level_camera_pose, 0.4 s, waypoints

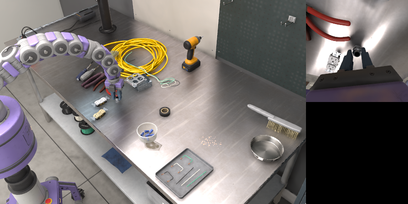R -284 1141 1327, 0 100 0, 97 0 -24, 28. Base. Camera 1178, -4 67 74, 100 7 0
R429785582500600500597500476028 B500500500

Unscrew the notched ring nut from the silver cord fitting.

R429786582500600500597500476000
